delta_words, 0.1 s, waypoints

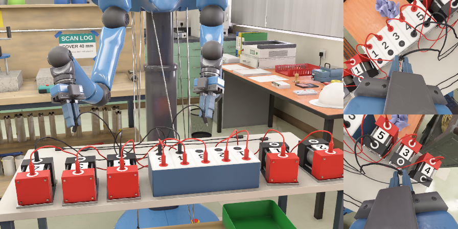R -314 369 1127, 23 86 -45, -62 -22 -75, 13. L 109 366 1196, -13 87 -48, -77 22 60, 13. Base. Camera 1399, 0 29 96, 100 1 0

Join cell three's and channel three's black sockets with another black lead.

R right 6 down 6 near 10 tipaway 1 cw 1 tipright 4 close 13 L left 7 down 8 near 15 tipaway 1 ccw 2 tipleft 5 close 12 B500499500
